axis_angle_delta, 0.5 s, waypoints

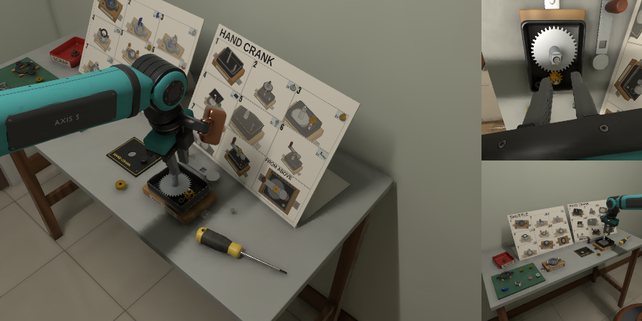R 556 175 911, 10 4 -99, 83 54 11, 25. Base. Camera 346 -488 1602, 34 62 -71, 88 -48 0

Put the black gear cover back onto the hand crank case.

position: -2.1 7.9 1.1; rotation: -0.08 -0.35 0.93 40.7; gripper: 2.9
base: 0.0 0.0 0.0
